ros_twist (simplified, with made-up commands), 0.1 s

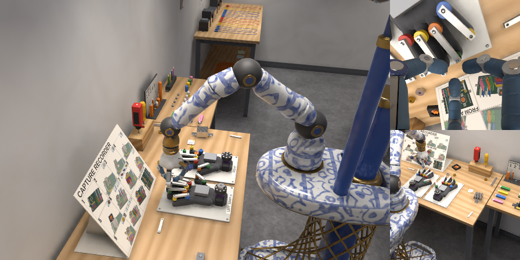R 551 135 99, 0 0 -100, 84 55 0, 23, tips 0 -20 133, 17 10 133, -17 9 133. Base. Camera 289 1164 1013, 14 -83 -54, -98 -18 3

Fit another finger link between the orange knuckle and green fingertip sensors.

twist: {linear: {x: 0.017, y: 0.142, z: -0.028}, angular: {x: 0.00, y: 0.01, z: -0.51}}
gripper: {position: 0.024}
thumb: {thumb_x: 0.000, thumb_y: 0.000, thumb_z: 0.000}
index: {index_x: 0.000, index_y: 0.000, index_z: 0.000}
middle: {middle_x: 0.000, middle_y: 0.000, middle_z: 0.000}
cmd_vel: {linear: {x: 0.000, y: 0.000}, angular: {z: 0.00}}
